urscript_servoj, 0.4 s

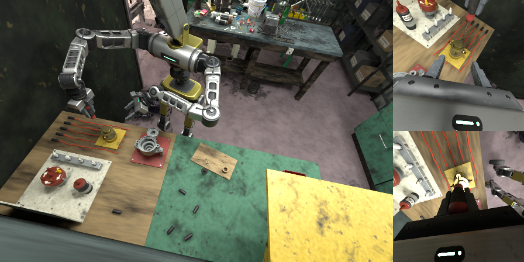R joints 106 31 -105 70 -75 89 115, 547 -197 239, 0 0 -100, -98 -22 0, 29. L joints 81 29 -88 121 -139 57 56, 439 -58 216, 53 -58 -62, -73 -68 0, 62. Torso joints 476. Base. Camera 835 490 996, -52 -19 -83, -47 88 9
servoj([1.8497, 0.5339, -1.8251, 1.2242, -1.3110, 1.5532, 2.0070]) # right
rq_move(188) # right
servoj([1.4058, 0.5129, -1.5290, 2.1151, -2.4228, 1.0014, 0.9776]) # left
rq_move(111) # left
set_torso([0.476])
set_base([0.000, 0.000, 0.0000])

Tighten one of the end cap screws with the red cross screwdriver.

servoj([1.8338, 0.5421, -1.7943, 1.2329, -1.3337, 1.5656, 1.1263]) # right
rq_move(255) # right
servoj([1.4069, 0.5131, -1.5285, 2.1156, -2.4217, 1.0019, 0.9776]) # left
set_base([0.000, 0.000, -0.0003])
